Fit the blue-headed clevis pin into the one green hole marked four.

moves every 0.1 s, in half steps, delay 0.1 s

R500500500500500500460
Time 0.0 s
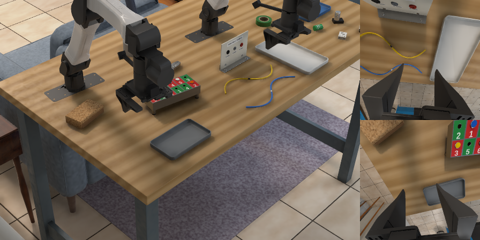C537 R472757599500600503577498563075 L584759693498600500576502564075

R512498513497504495460
R528496532494512489460
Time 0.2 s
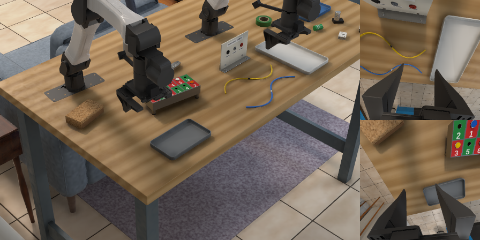C537 R472757599500600503577498563060 L584759693498600500576502564075

R542496564493518486477
R553496600491518484500
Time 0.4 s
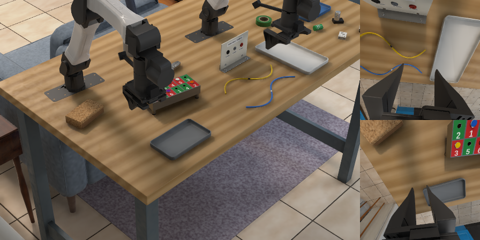C537 R473758601500600503578498562026 L584759693498600500576502564075

R559494624487518483500
R557500632487518485500
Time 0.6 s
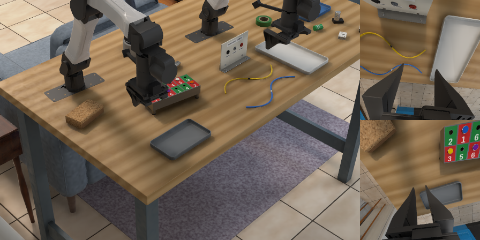C537 R475759608501600502580498561026 L584759693498600500576502564075

R551510633486518487500
R548520628490518488500
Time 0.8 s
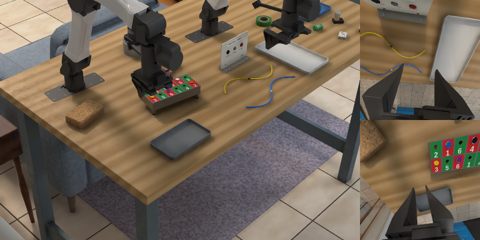C537 R479759619504600500580497560026 L584759693498600500576502564075

R540528618492516490500
R531528608493512493500
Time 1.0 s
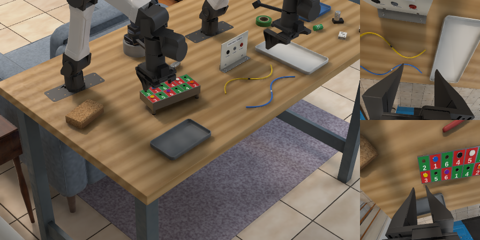C537 R482760629505600499580496559026 L584759693498600500576502564075

R524524586493510493500
R516518562493508495500
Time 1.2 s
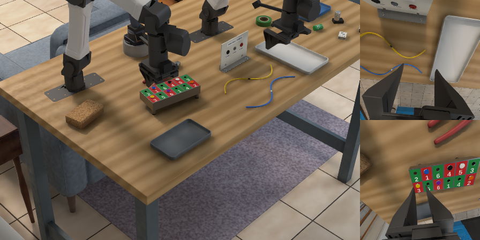C537 R483763638506600499581496559026 L584759693498600500576502564075

R511510537
R507506516
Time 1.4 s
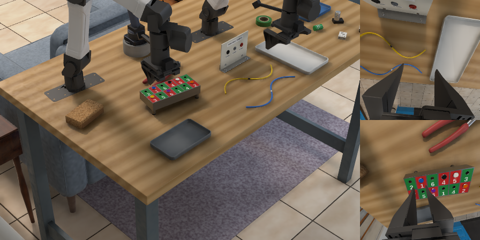C537 R484764643506600499581496559026 L584759693498600500576502564075

hold
hold
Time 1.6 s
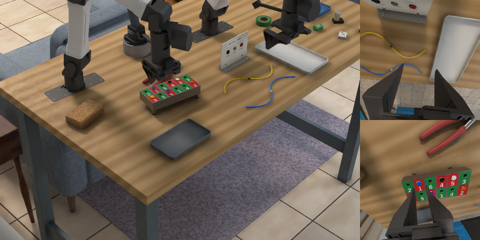C537 R485765644506600498581496558026 L584759693498600500576502564075

R500498498
hold
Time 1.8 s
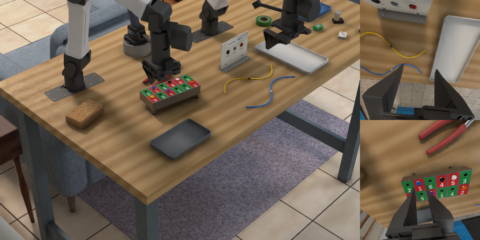C537 R485765644506600498582496557026 L584759693498600500576502564075

hold
R498498500497502495500
R500504498502504492500
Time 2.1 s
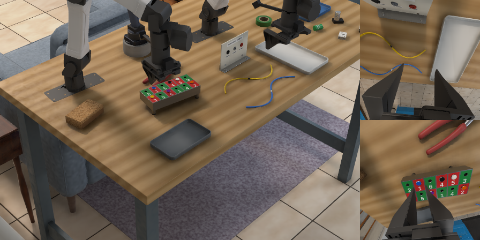C537 R485765644507600497582496557026 L584759693498600500576502564075

R496516499505504495500
R490534500508504502500
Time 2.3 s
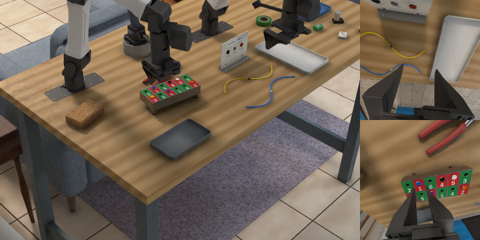C537 R485766644507600498582496557026 L584759693498600500576502564075

R489540502509504508500
R491540504508504510500
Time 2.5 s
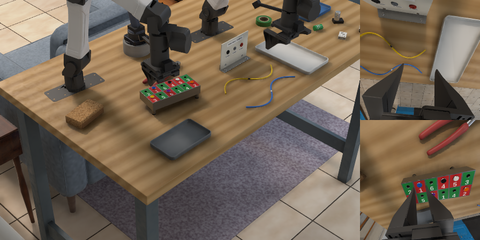C537 R484768644506600498583496556026 L584759693498600500576502564075

R495540505508502510500
R495540507508502510500
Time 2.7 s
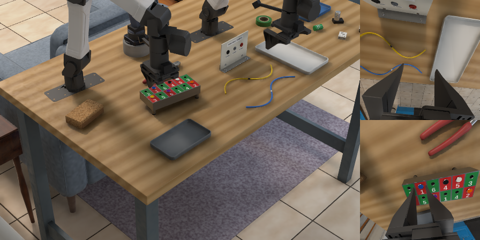C537 R483769644505600499583497556026 L584759693498600500576502564075

R495532507
R497524505507502505500
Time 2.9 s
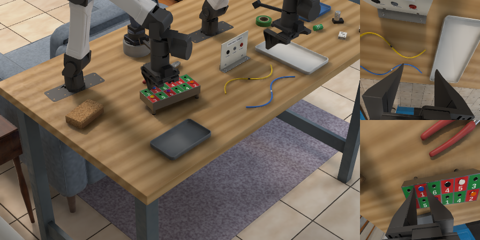C537 R483771644503600500583498556026 L584759693498600500576502564075

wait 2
R497522505505502505474
hold
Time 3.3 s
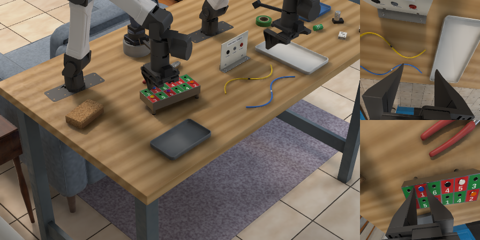C537 R483771644503600500583497556026 L584759693498600500576502564075

hold
hold
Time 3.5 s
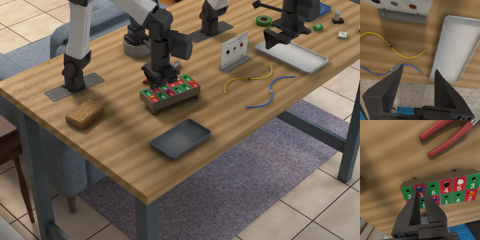C537 R484771645504600501583496555013 L584759693498600500576502564075

R491520504504500509500
R490504508504498509500
R487486512504496511500
R487462514503496507500
R487438512502496502500
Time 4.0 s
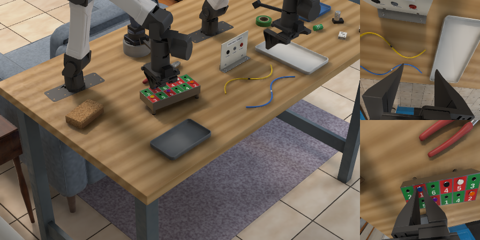C537 R483771645503600501583497556013 L584759693498600500576502564075

R487424512
R487416512500498500500
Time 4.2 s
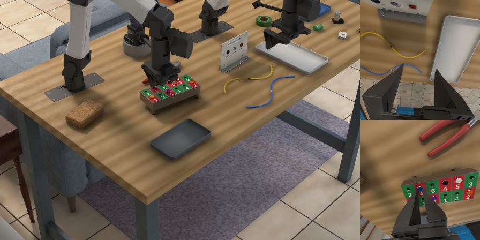C537 R484768645502600501583497556013 L584759693498600500576502564075

R490412510498498498500
R495420507
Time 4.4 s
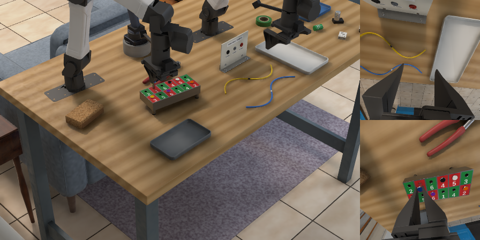C537 R484764645503600501583497556013 L584759693498600500576502564075

R505444507500496500500
R517468507503494505500
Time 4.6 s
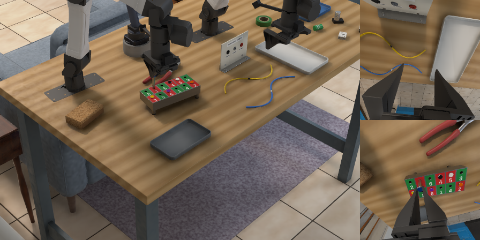C537 R484759645503600501583497556013 L584759693498600500576502564075

R535484511503490505500
R554496515503488505500
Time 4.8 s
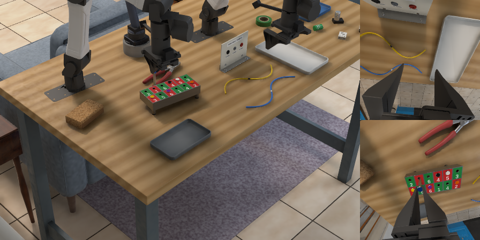C537 R485756645504600501582496557013 L584759693498600500576502564075

R570504518501484504500
R579504522500484500500
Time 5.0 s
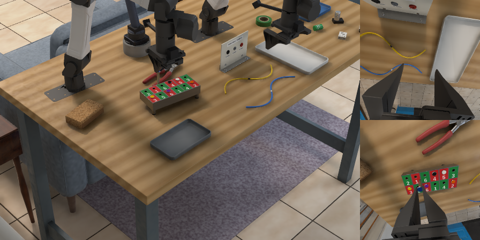C537 R489756646503600501581497559013 L584759693498600500576502564075

R588502520498484498500
R590502518499486496500
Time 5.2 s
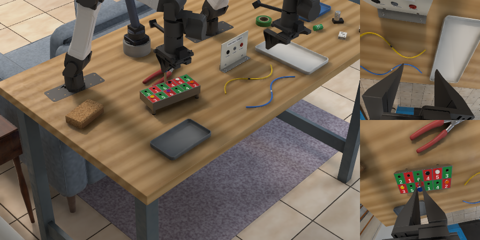C537 R494756647503600501578497562013 L584759693498600500576502564075

R583506513499490496500
R569510512500492498500
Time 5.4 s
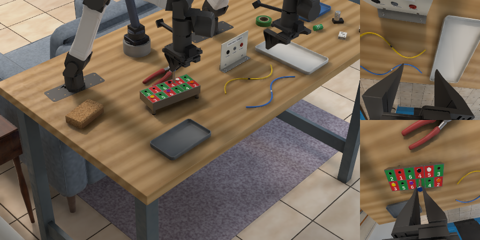C537 R501756648506600501576495565013 L584759693498600500576502564075

R543510509
R523508507
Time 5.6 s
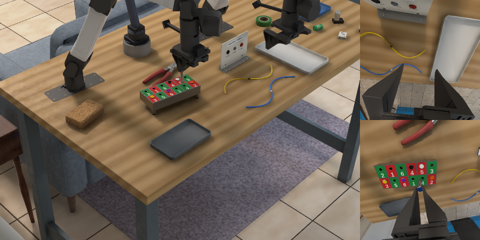C537 R507757649507600500575494566013 L584759693498600500576502564075

R509506506501498504500
hold
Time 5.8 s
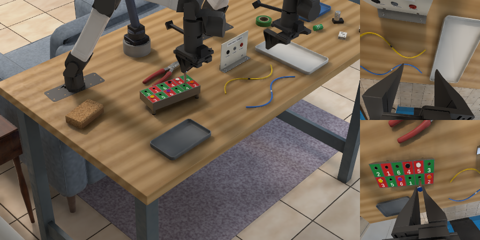C537 R508757649507600500574494567013 L584759693498600500576502564075

hold
hold
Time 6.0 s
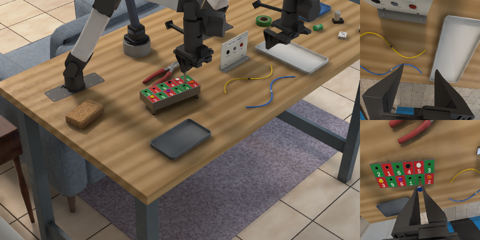C537 R508757649507600501574494567013 L584759693498600500576502564075

R500510508501498506500
R498516510502498509500
R498522510502498511500
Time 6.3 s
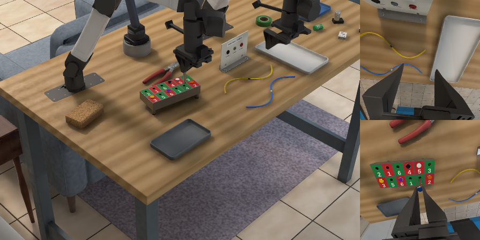C537 R508757649506600501574495567013 L584759693498600500576502564075

R498524508502498511500
R499528506502498511500
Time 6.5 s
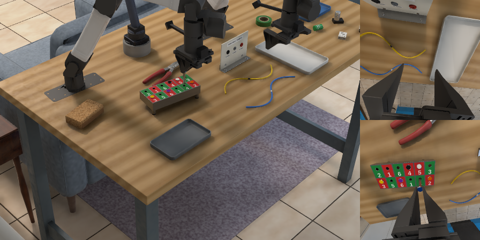C537 R508758649505600501574496567013 L584759693498600500576502564075

R497526505502498511500
R499522506
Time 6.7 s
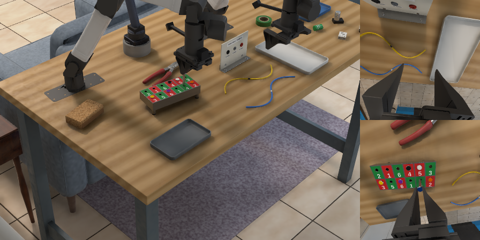C537 R508760649503600501574497567013 L584759693498600500576502564075

hold
R497518504
R497518504
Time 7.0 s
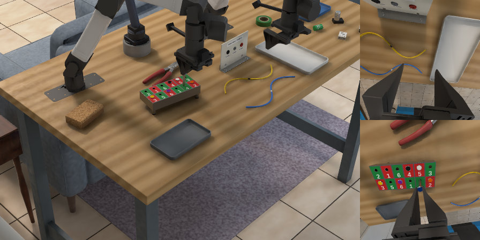C537 R508760650503600502574497567013 L584759693498600500576502564075

R499518504
R510520502502498502500
R520526500500498498500
R520534500
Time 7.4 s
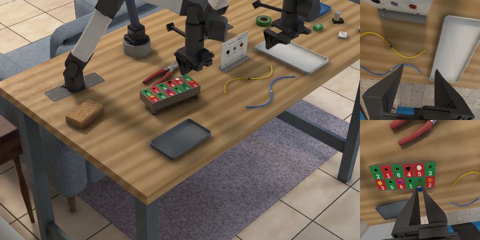C537 R508760650503600502574497567013 L584759693498600500576502564075

R518540502
R514550501500498498500
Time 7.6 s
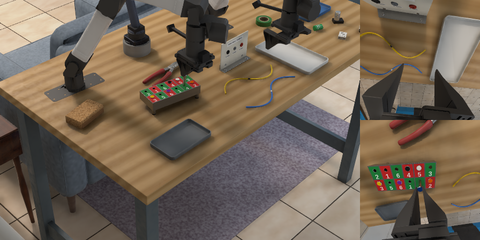C537 R508761650502600502574497567013 L584759693498600500576502564075

R510560500
R508562500500498500500
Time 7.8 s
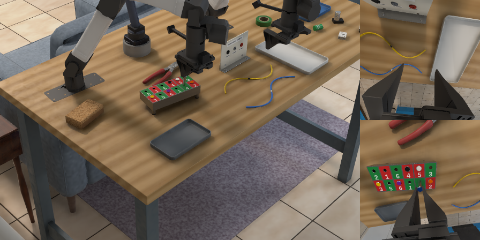C537 R508763650502600502574497567013 L584759693498600500576502564075

R506562501
R504554501
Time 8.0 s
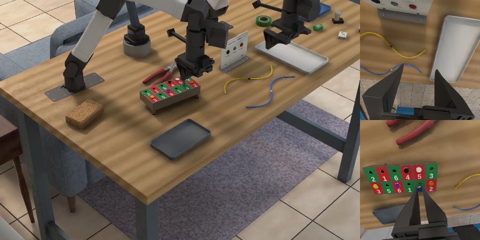C537 R508766650502600502574497567013 L584759693498600500576502564075

R502550500500498502500
R500544502
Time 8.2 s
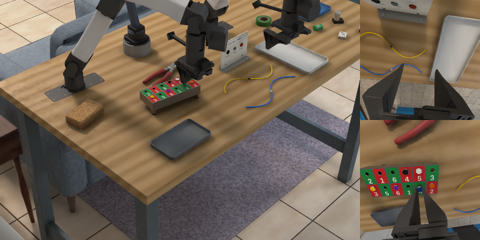C537 R508769650502600502574497567013 L584759693498600500576502564075

R498536502
hold
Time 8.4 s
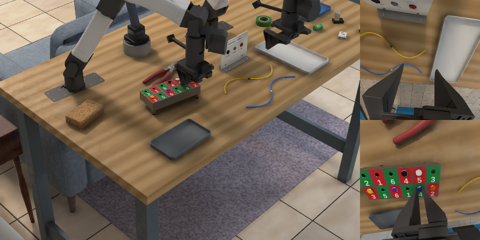C537 R508771650502600502574497567013 L584759693498600500576502564075

hold
R498528502502498502514
hold
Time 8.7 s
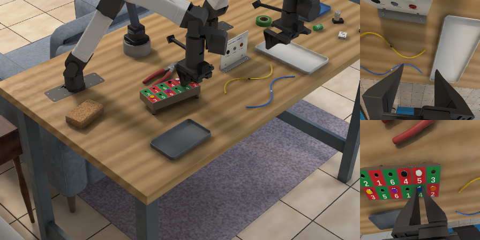C537 R508771650502600502574497567013 L584759693498600500576502564075

hold
hold
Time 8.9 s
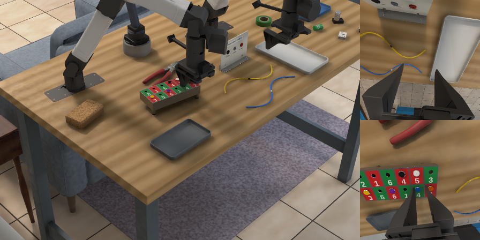C537 R509771650504600503574495567027 L584759693498600500576502564075

R488522498
R480490500498498508500
R469454504498498510500
R464426505
R465400503498496508500
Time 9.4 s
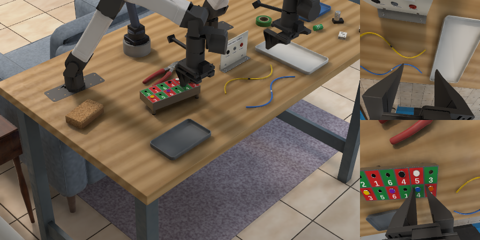C537 R509770650504600503574495567027 L584759693498600500576502564075

R472382496496498499500
R469378492495500493500
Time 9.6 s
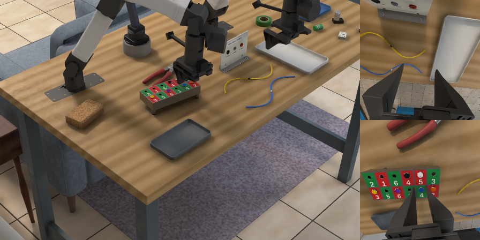C537 R506767651499600504574498567027 L584759693498600500576502564075

R455396491
R444420495496500499500
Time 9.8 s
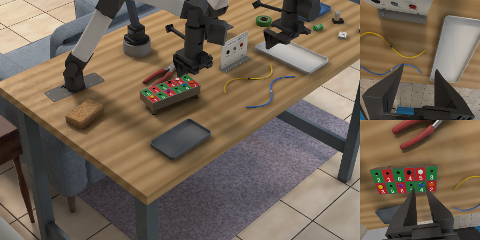C537 R506760650501600503574497567027 L584759693498600500576502564075

R450446494
hold
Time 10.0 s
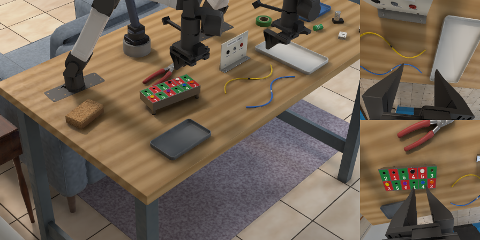C537 R503754651502600503574496567027 L584759693498600500576502564075

hold
hold
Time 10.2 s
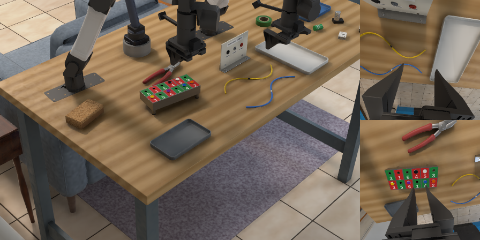C537 R501751651502600503575496567027 L584759693498600500576502564075

R485492493498498502500
hold
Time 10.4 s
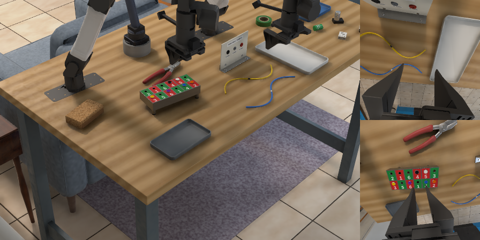C537 R500751651502600503575497567027 L584759693498600500576502564075

hold
hold
